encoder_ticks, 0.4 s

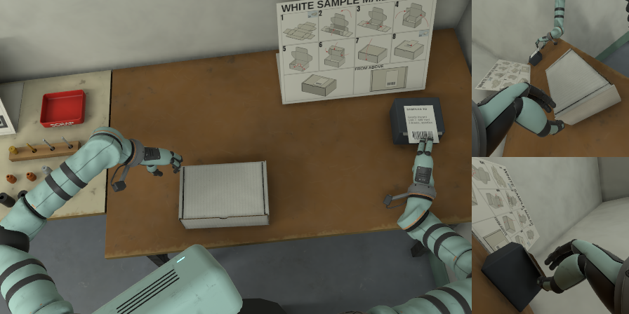R joints 29 74 -64 84 -41 -74 161, 551 -526 78, 82 -36 -44, 47 -3 88, 24, tips 13 21 104, 18 58 105, 3 58 105. L joints 60 57 -48 100 113 -73 -8, 499 137 141, 1 -1 -100, -26 97 -1, 26, tips 13 -20 104, 18 -58 105, 4 -59 105. Torso joints 246. Base. Camera 23 -119 1189, 43 7 -90, -3 -100 -9
2383,2888,1324,3006,1583,1210,3885,24,13,21,104,18,58,105,3,58,105,2728,2697,1506,3189,3335,1213,1958,26,13,-20,104,18,-58,105,4,-59,105,246,0,0,2048

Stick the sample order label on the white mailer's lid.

2425,2869,1300,2963,1583,1234,3885,24,13,21,104,18,58,105,3,58,105,2728,2699,1506,3191,3336,1213,1959,26,12,-20,104,17,-59,105,4,-59,105,246,0,0,2048
